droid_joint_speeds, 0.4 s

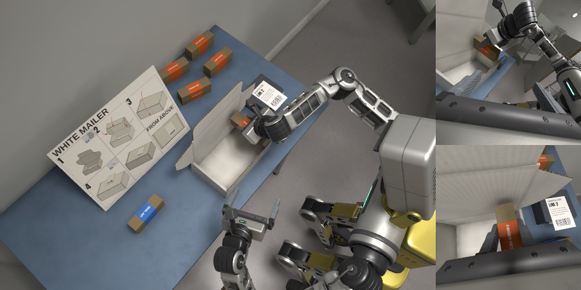R joints 102 13 -85 87 -116 103 74, 541 -50 164, 54 -25 -81, -16 -97 19, 38. L joints 42 52 -5 112 -57 82 -18, 389 175 239, 9 -94 -32, -95 -18 26, 110. Torso joints 330. Base. Camera 366 483 1217, 18 -36 -91, -86 -51 3

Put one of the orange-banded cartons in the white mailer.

[-0.20, 0.05, -0.13, 0.13, -0.16, -0.13, 0.14, 1.00, 0.00, 0.00, 0.00, 0.00, 0.00, 0.00, 0.00, 0.00, 0.000, 0.000, 0.000, 0.000]
